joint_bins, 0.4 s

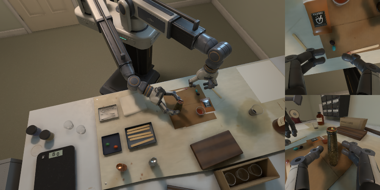R joints -57 76 253 88 -38 -7, 382 615 56, -10 97 -22, 99 11 1, 47, tips 0 -32 146, 12 32 146, -12 32 146. L joints 71 93 104 0 -93 48, 218 667 52, 0 -1 -100, 49 -87 1, 38, tips 0 30 131, 12 -25 130, -12 -24 130. Torso joints 613. Camera 734 647 728, -41 -28 -87, -52 85 -3

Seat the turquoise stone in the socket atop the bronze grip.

128 128 128 128 128 128 96 128 128 128 128 128 128 128 128 128 128 126 128 128 131 132 72 128 126 128 128 127 128 128 128 128 128
